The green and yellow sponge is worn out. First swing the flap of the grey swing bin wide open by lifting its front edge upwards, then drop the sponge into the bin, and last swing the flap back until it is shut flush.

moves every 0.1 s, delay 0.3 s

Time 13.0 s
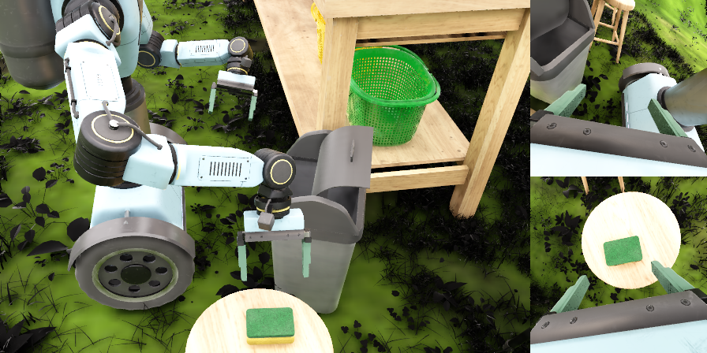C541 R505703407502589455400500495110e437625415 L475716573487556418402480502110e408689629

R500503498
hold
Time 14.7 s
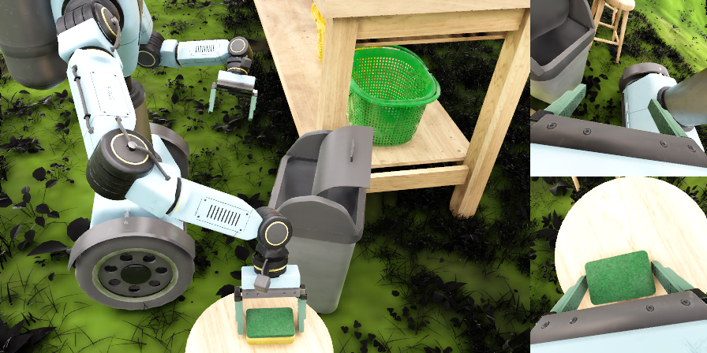C541 R505724395502589455400500496110e440637419 L475716573487556418402480502110e408689629

hold
hold
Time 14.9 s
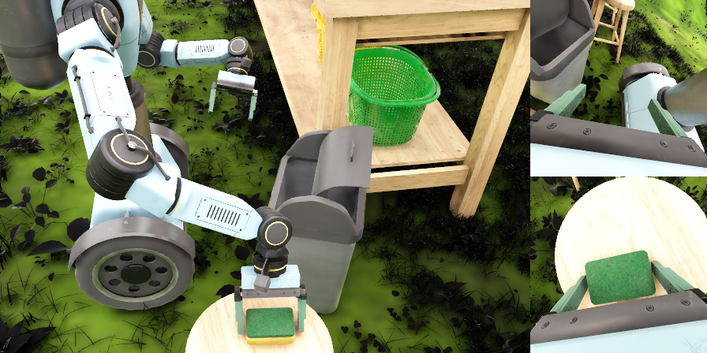C541 R504724395502589455400500496106e440637419 L475716573487556418402480502110e408689629

hold
hold
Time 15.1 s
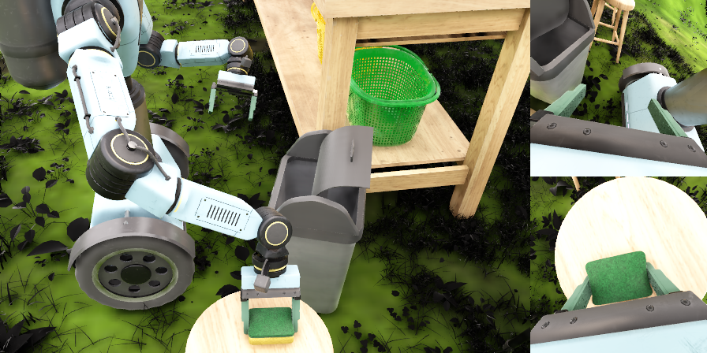C541 R504724395502589455400500496079e440637419 L475716573487556418402480502110e408689629

hold
R500485501
R500470502
R502460509
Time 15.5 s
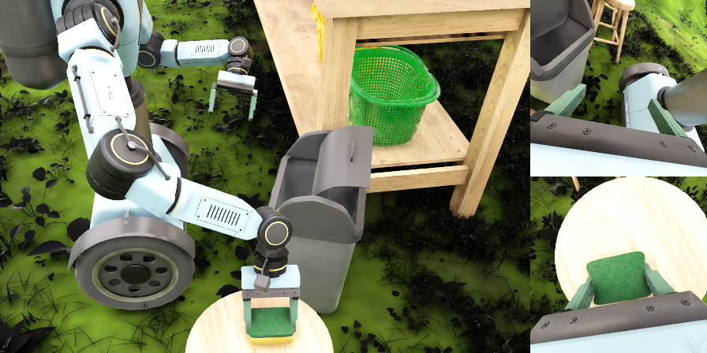C541 R504724395502589455400500496077e440637419 L475716573487556418402480502110e408689629

R503462518
R503467520
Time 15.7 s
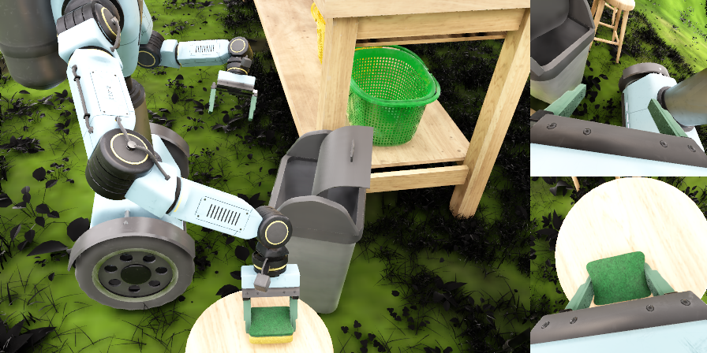C541 R505720396502589455400500496077e438632417 L475716573487556418402480502110e408689629

R503476517
R502488510
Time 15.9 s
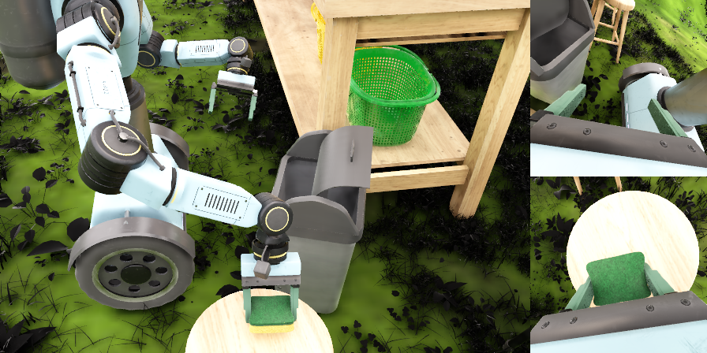C541 R505712398502589455400500495077e437628416 L475716573487556418402480502110e408689629

hold
hold
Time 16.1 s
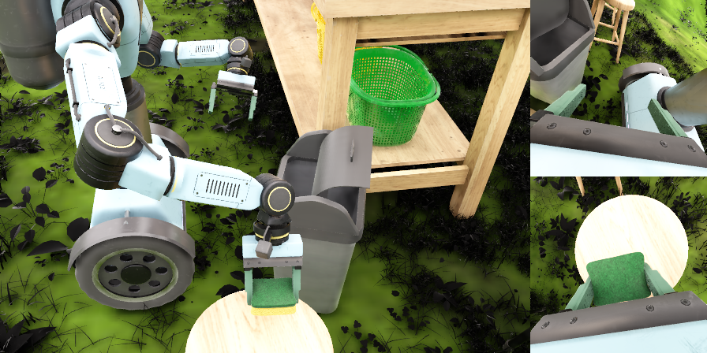C541 R505705403502589455400500495077e437626415 L475716573487556418402480502110e408689629

hold
hold
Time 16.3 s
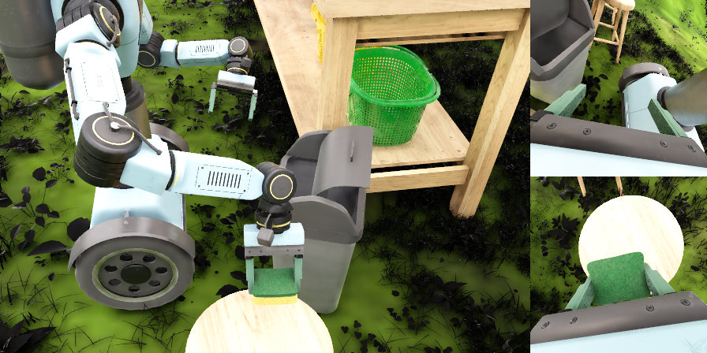C541 R506703404502589455400500495077e437626415 L475716573487556418402480502110e408689629

R502500514501495500500
R505500530501489500500
R507500543501485500500
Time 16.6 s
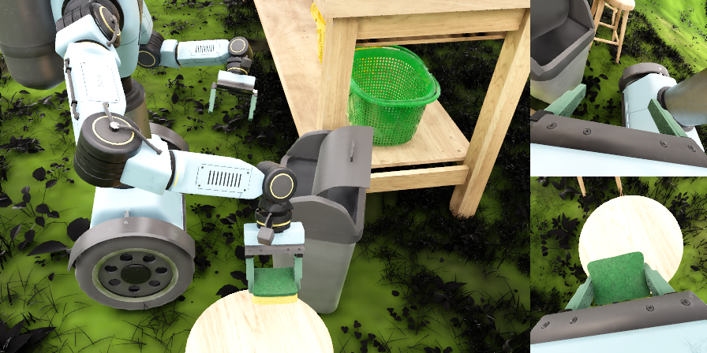C541 R506703404502589455400500496077e437626415 L475716573487556418402480502110e408689629

R509501550502483499500
R509501554502481499500e508509505
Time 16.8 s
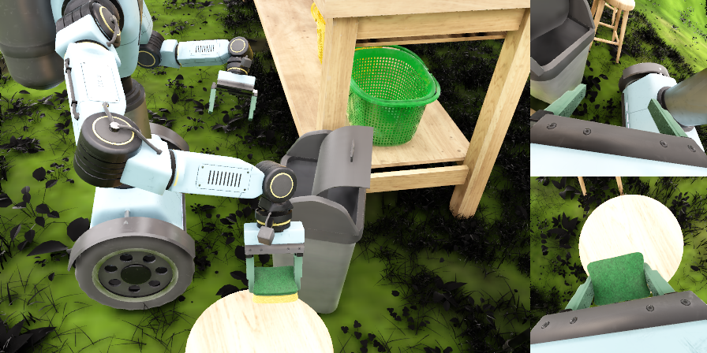C541 R506703408504590456400500490077e437626415 L475716573487556418402480502110e408689629

R509501555502481500500e510510506
R509500554502481500500
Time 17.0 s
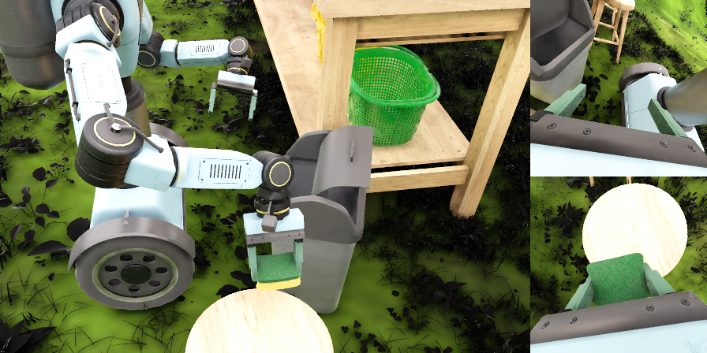C541 R508703418509590458402500479077e438628416 L475716573487556418402480502110e408689629

R509500555502481500500
R508500554502481499500
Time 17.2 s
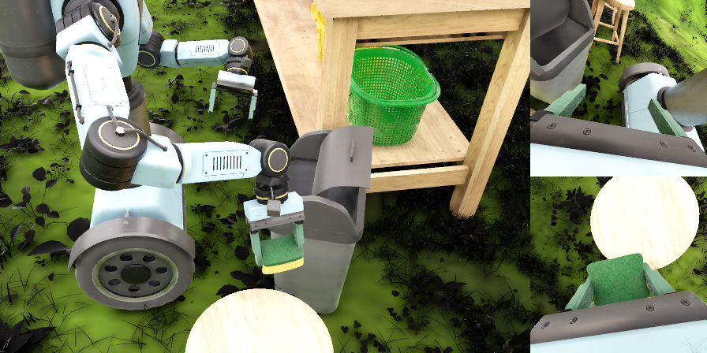C541 R510703430516591461406501465077e440630417 L475716573487556418402480502110e408689629

R509500555502481499500
R508501555502481500500
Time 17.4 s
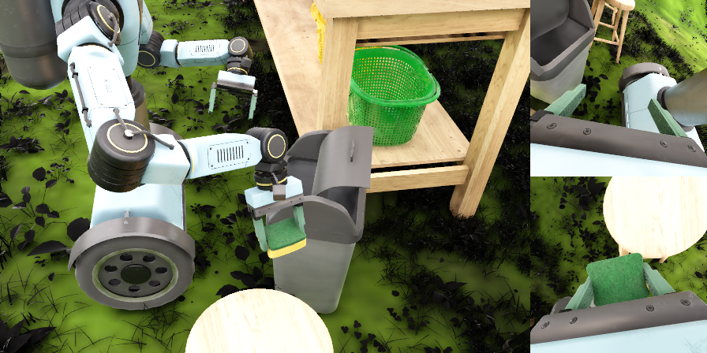C541 R512703442521591465412502452077e443634419 L475717573487556418402480502110e408689629

R508501555502481500500
R508500556503481499500
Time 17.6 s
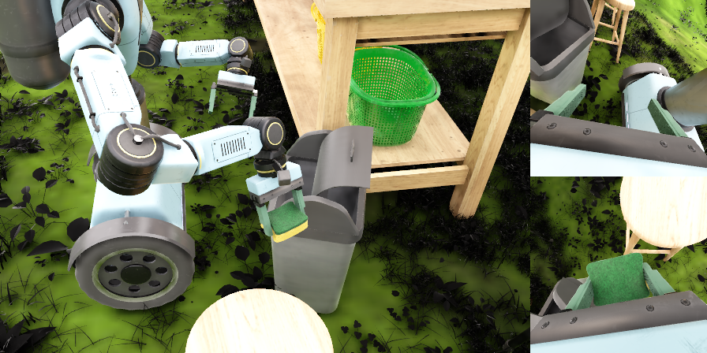C541 R513703450525591468418503443077e444636421 L475717573487556418402480502110e408689629

R508500556503481499500
R508500556502481500500
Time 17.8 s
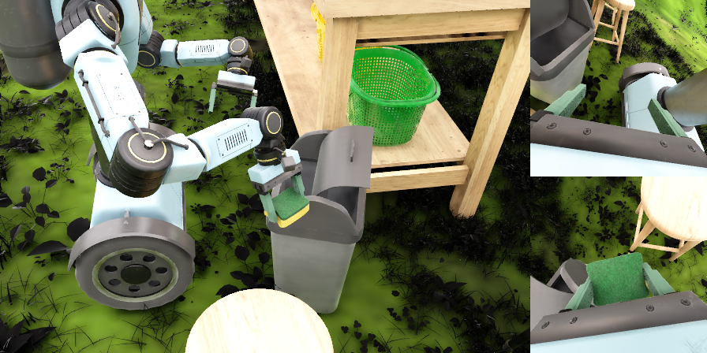C541 R516704465530592474429504429077e450642426 L475716573487556418402480502110e408689629

R508500555502481500500e521513525
R508501556502481499500e521512526
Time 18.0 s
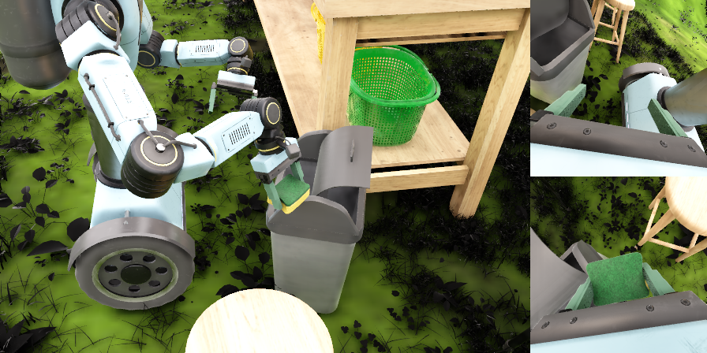C541 R517703477534592481440506420077e454646431 L475716573487556418402480502110e408689629

R507504554502482499500e519513528
R507513551502485500500e516516530
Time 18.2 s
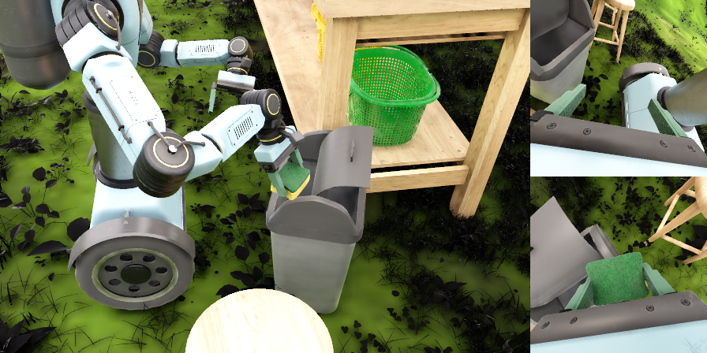C541 R519704486536592485449506414077e456648433 L475716573487556418402480502110e408689629

R507523545502488500500e513516530
R507534534501492499500
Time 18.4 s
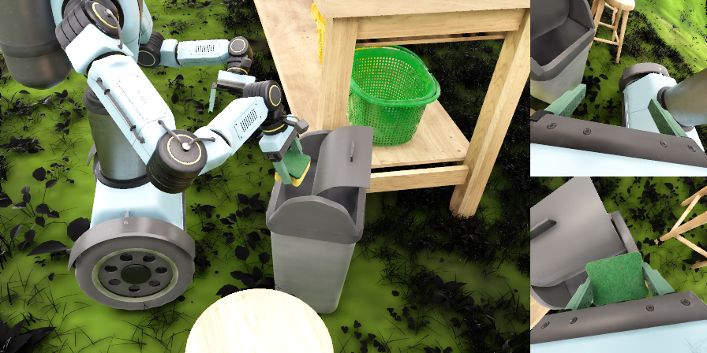C541 R521704501538592493465508407077e462652442 L475717573487556418402480502110e408689629

R506539522
R503540513500499500500
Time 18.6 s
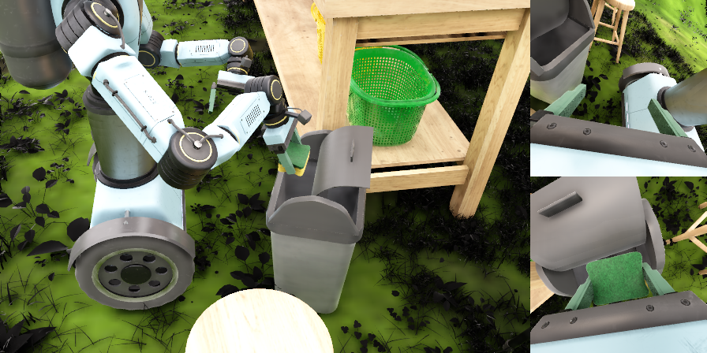C541 R522706509539592497473509404077e464654446 L475716573487556418402480502110e408689629

R502536506
R502531502
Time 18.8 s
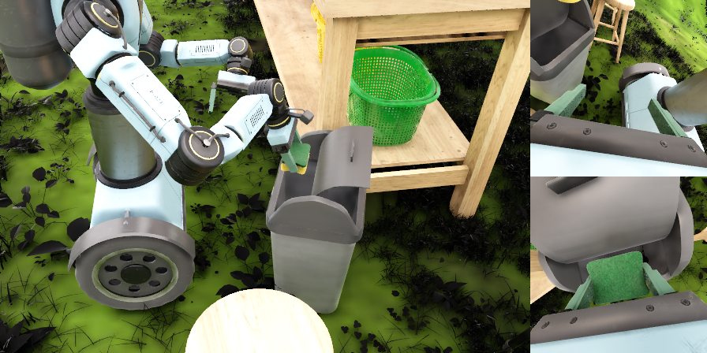C541 R524713517539592501479509403077e466658452 L475716573487556418402480502110e408689629

R502526500501500500533
R501515499
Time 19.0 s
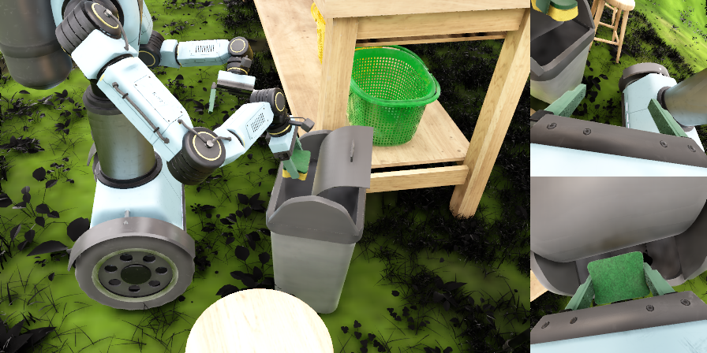C541 R525724521539592501480509402077e465663457 L475716573487556418402480502110e408689629

R500505500
hold
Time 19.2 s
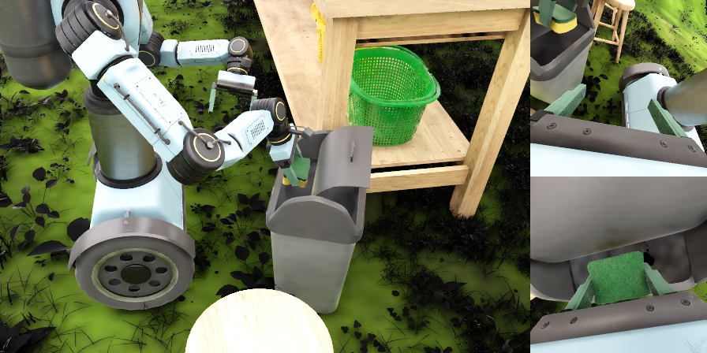C541 R525729521539592501480509402077e465664458 L475716573487556418402480502110e408689629

hold
hold
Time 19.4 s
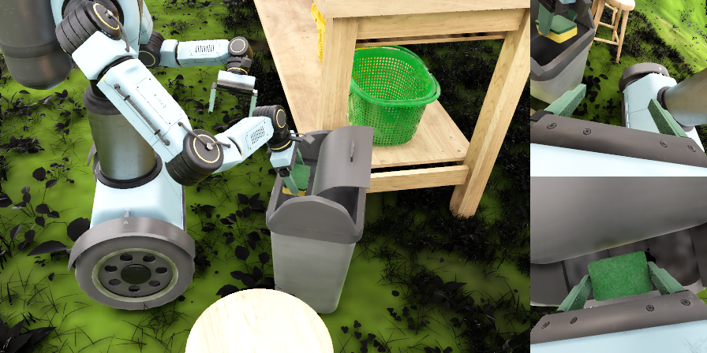C541 R525732521539592502480510402102e464665459 L475716573487556418402480502110e408689629

hold
hold
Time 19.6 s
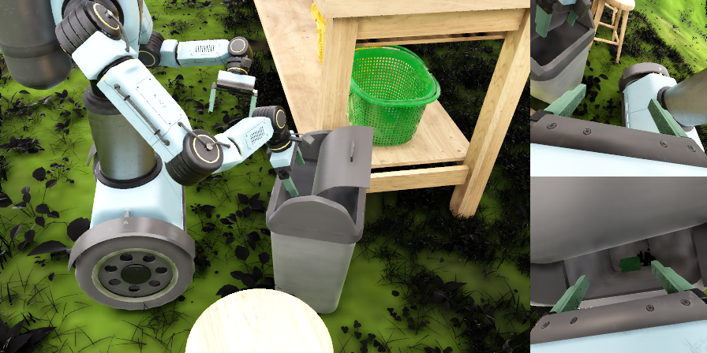C541 R525733521539592502480510403110e464665459 L475716573487556418402480502110e408689629

R500489499498500499500
R499476499497500498500
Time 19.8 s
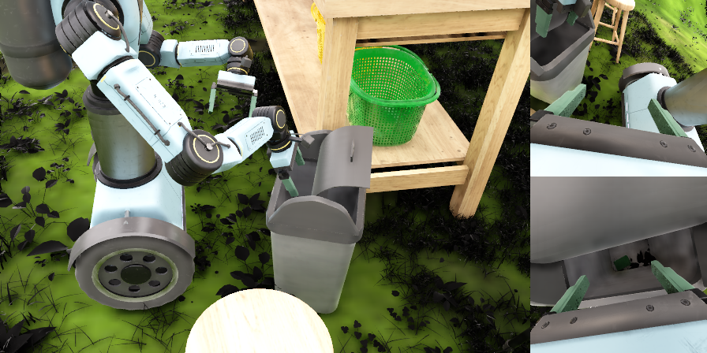C541 R525732521539592502480510403110e464665459 L475716573487556418402480502110e408689629

R499465500496500498500
R498460500496501498500
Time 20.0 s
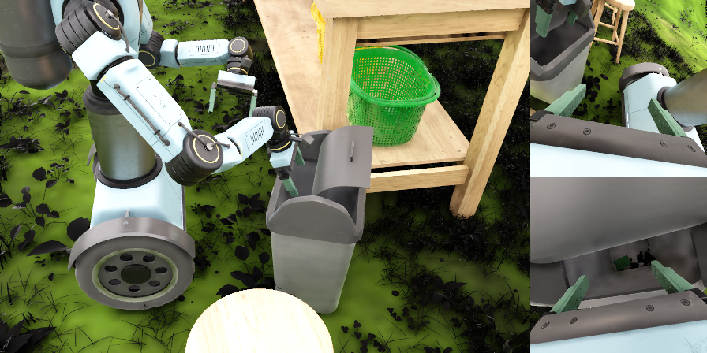C541 R525732521539592501480510402110e464665459 L475716573487556418402480502110e408689629

R498458500496501498500
R499458499496500498500
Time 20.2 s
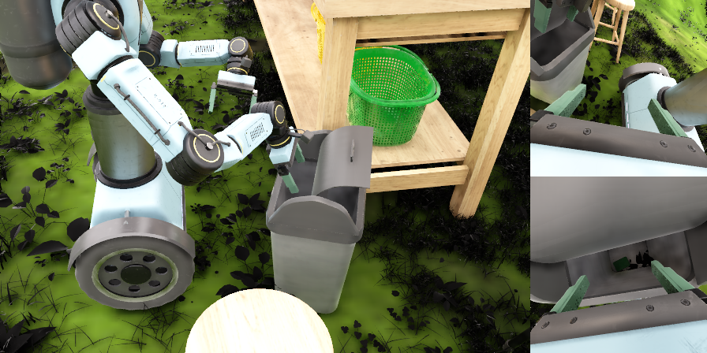C541 R525726521540591499480507402110e466663458 L475716573487556418402480502110e408689629

R499464499496500498500
R499472500496500498500e509489500
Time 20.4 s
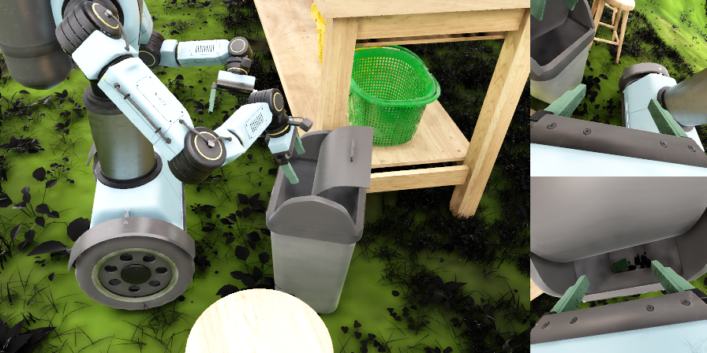C541 R525719521541591497480505402110e466662457 L475716573487556418402480502110e408689629

R499484500
hold
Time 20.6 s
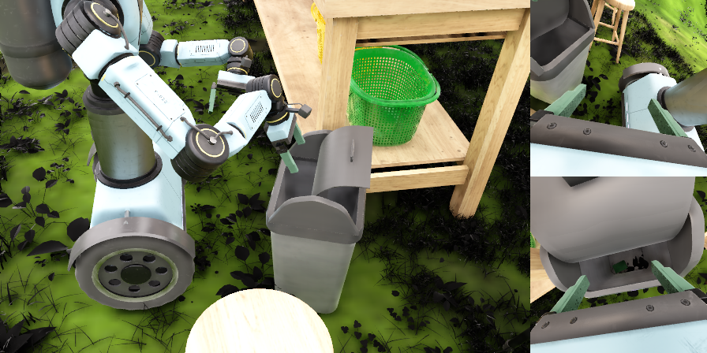C541 R524708520543590493480502402110e469658456 L475716573487556418402480502110e408689629

hold
hold
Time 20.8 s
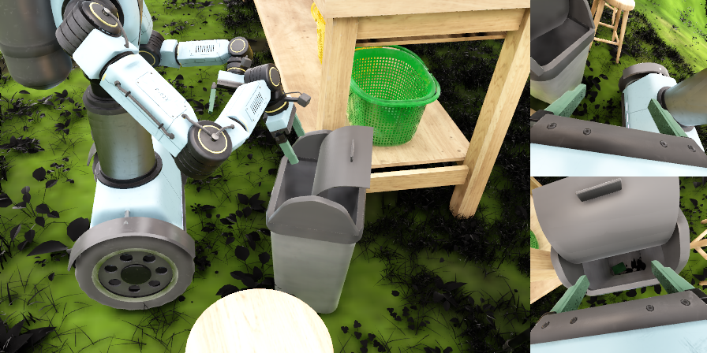C541 R524703520545589491480500402110e471656457 L475716573487556418402480502110e408689629

hold
R513494498500500497500
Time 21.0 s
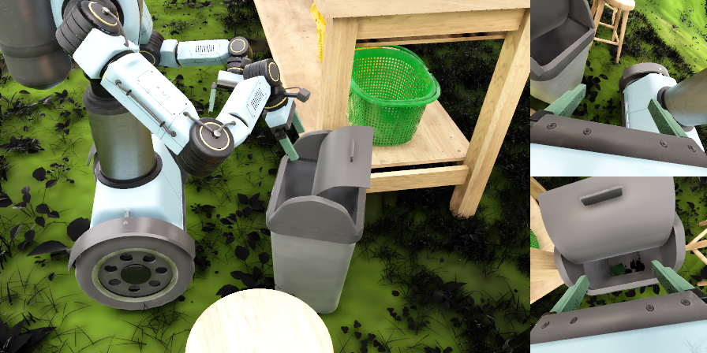C541 R524702520545589491480500402110e471656456 L475716573487556418402480502110e408689629

R528487495499500494500
R539481493498500491500
R545479492498500489500
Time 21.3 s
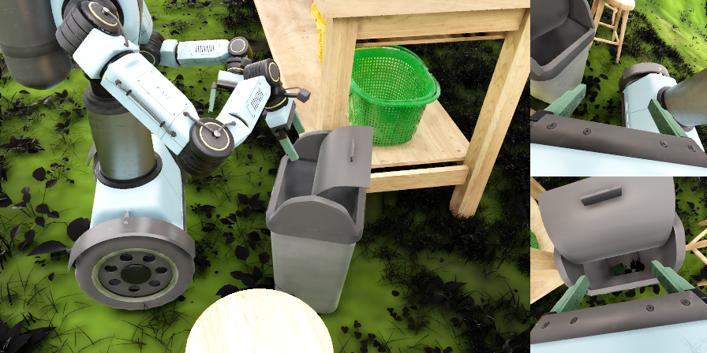C541 R524702520545589491480500402110e471656456 L475716573487556418402480502110e408689629

R549480491498500488500
R548485491498500489495
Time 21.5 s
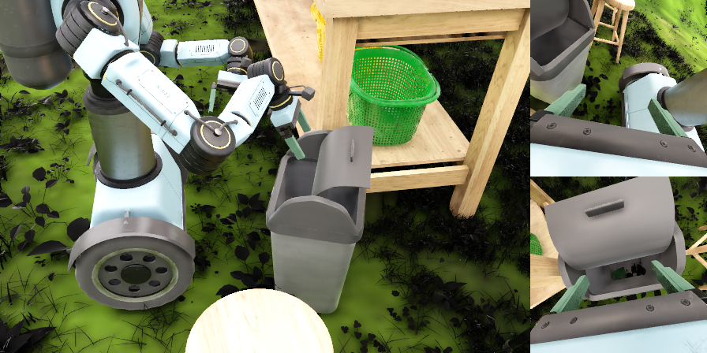C541 R532699519550586490480500402110e473654457 L475716573487556418402480502110e408689629

R538499493498500492500
R527512495499500495492
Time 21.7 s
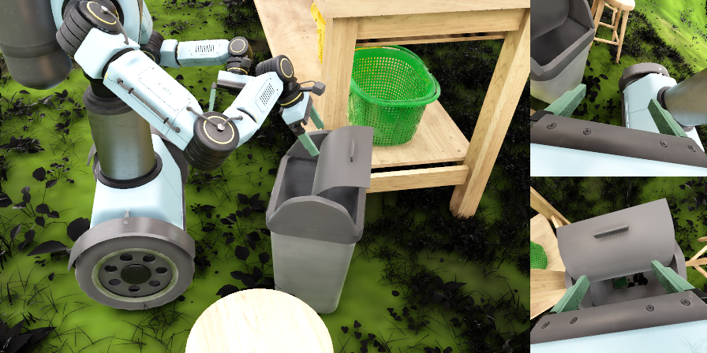C541 R542694517557582488480500402110e475651458 L475716573487556418402480502110e408689629

R518518497
R512517498
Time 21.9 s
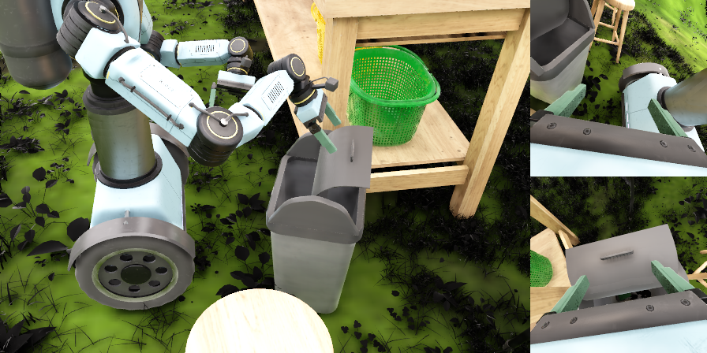C541 R552692515563577487480500402105e477651460 L475716573487556418402480502110e408689629

R509515498
R508514498
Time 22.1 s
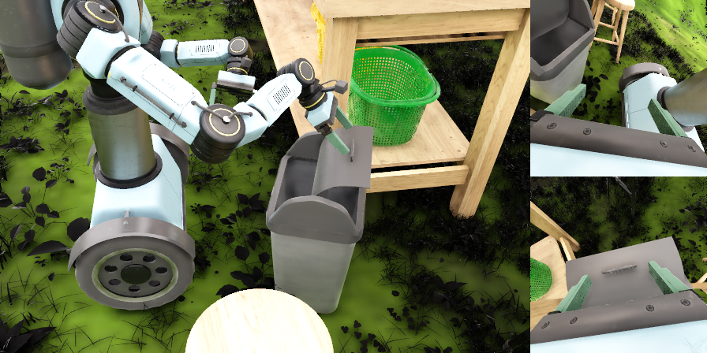C541 R557695514564575487480500402101e477652462 L475716573487556418402480502110e408689629

R505509499
R502503500500500500497
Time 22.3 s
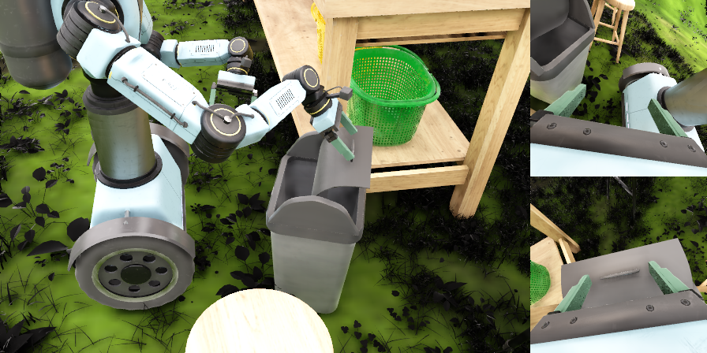C541 R559698514565575487480500402101e477652463 L475716573487556418402480502110e408689629

R500500500
R500500500500500500463
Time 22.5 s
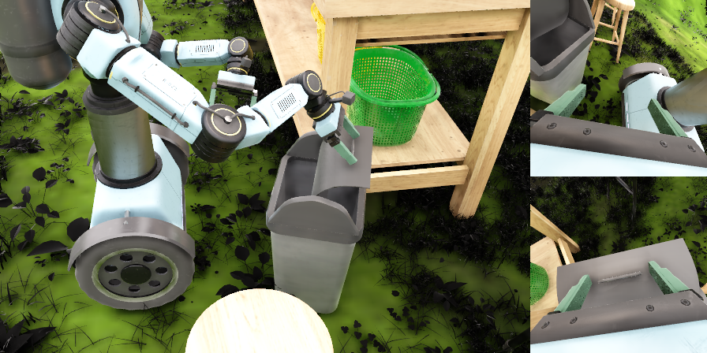C541 R561701513565575487480500402101e477653464 L475716573487556418402480502110e408689629

hold
hold
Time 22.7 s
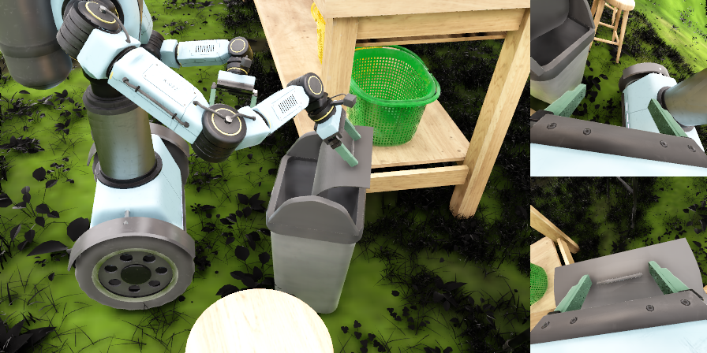C541 R561701513565575487480500402100e477653464 L475716573487556418402480502110e408689629

hold
hold
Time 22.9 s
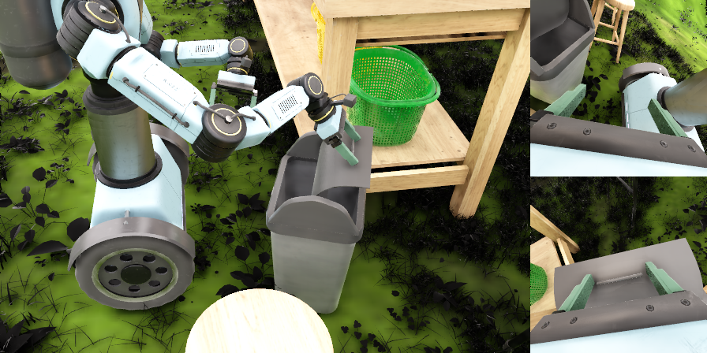C541 R561701513565575487480500402084e477653464 L475716573487556418402480502110e408689629

hold
R503504499500500501500
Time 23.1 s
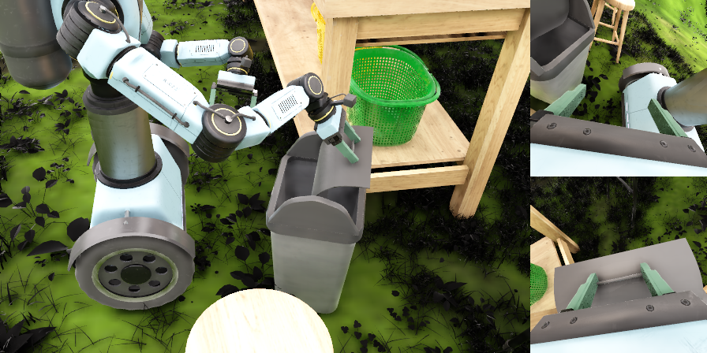C541 R561701513565575487480500402075e477653464 L475716573487556418402480502110e408689629

R506508498500500502500
R509515498501500504500
R511521497501500505500
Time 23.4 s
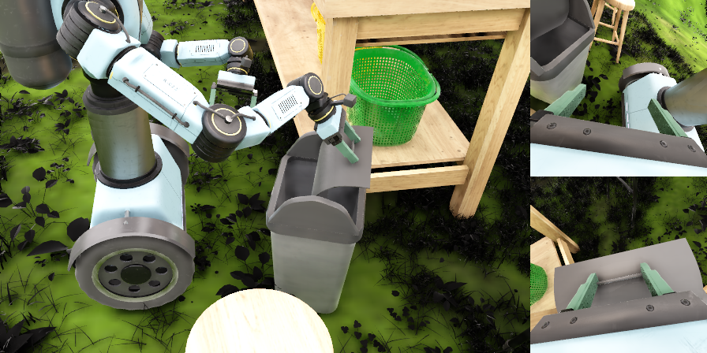C541 R561702513565575487480500402075e477653465 L475716573487556418402480502110e408689629

R511526497501500506500
R509530498501500507500
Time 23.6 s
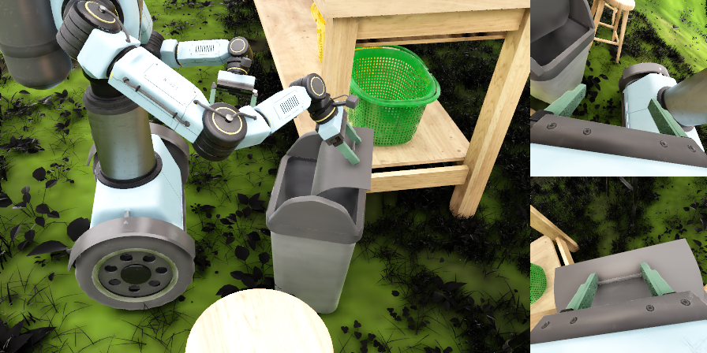C541 R563704513562577487480500402075e478653467 L475716573487556418402480502110e408689629

R506531498501500508500
R502531499501500508500
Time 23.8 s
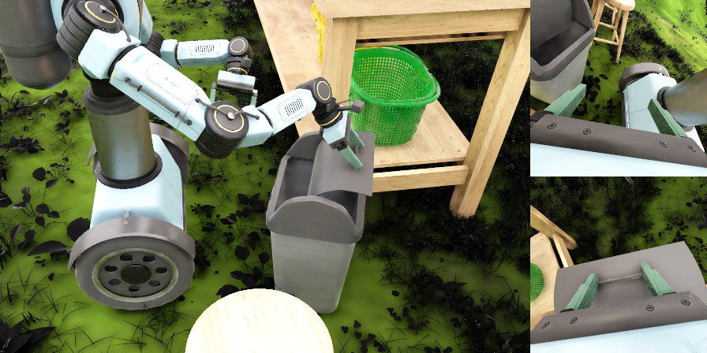C541 R565708512559580488480500402075e479653470 L475716573487556418402480502110e408689629

R499527499501500506500
R497523500501501505500
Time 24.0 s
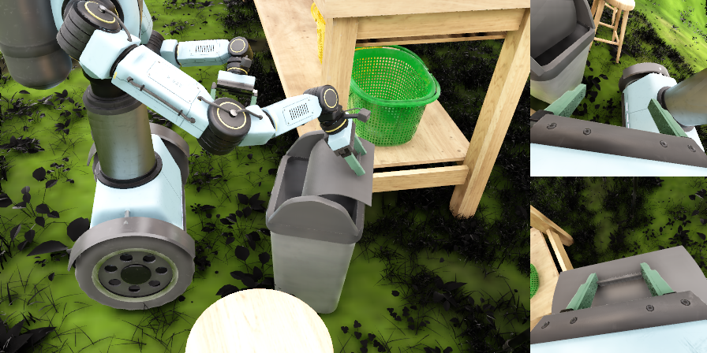C541 R566713512555583489480500402075e479653472 L475716573487556418402480502110e408689629

R497517500501501504500
R498511500
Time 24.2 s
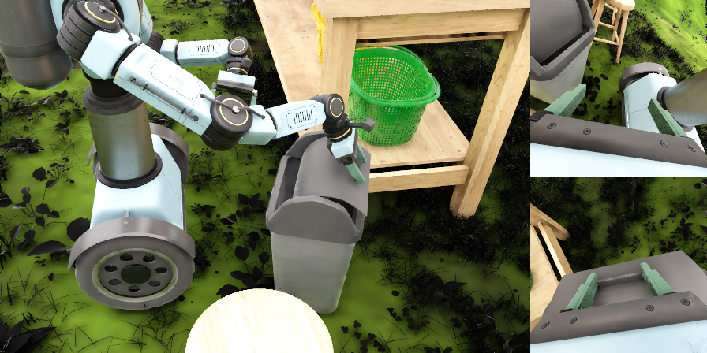C541 R567721512549587490480500402075e480655478 L475716573487556418402480502110e408689629

R499506500500500501500
R500503500500500500524
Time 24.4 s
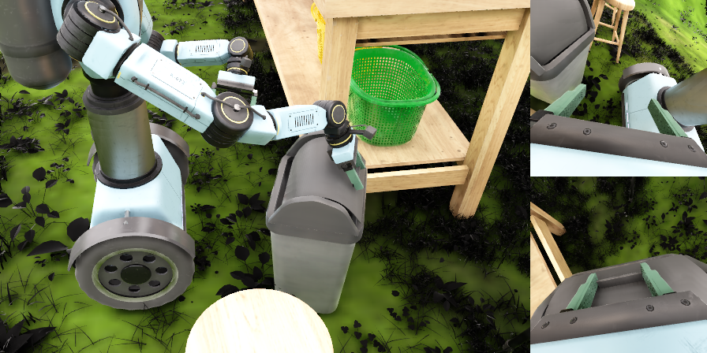C541 R566725512545589491480500402075e480655481 L475716573487556418402480502110e408689629

hold
hold
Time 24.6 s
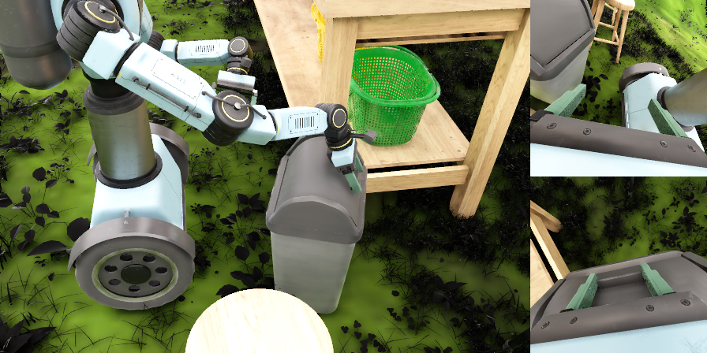C541 R566727512544589491480500402075e480655482 L475716573487556418402480502110e408689629

hold
hold
